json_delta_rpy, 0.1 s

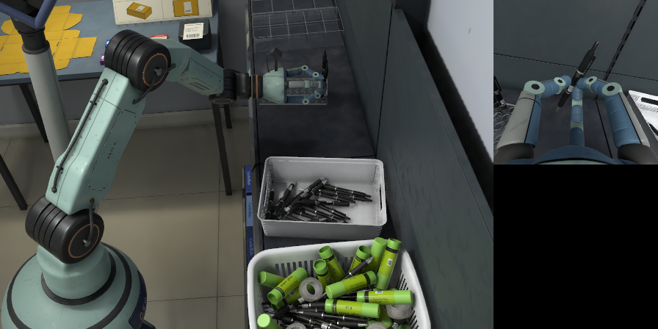R 548 417 152, 100 0 -5, -2 -94 -33, 7, tips 0 -17 147, 8 5 144, -5 6 146. Base. Camera 436 -744 1012, -6 72 -69, 100 1 -8

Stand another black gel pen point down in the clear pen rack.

{"arm": {"position": {"x": -4.0, "y": 23.8, "z": -3.8}, "rotation": {"roll": -3.4, "pitch": -2.6, "yaw": 6.7}, "grip": 0.00}}
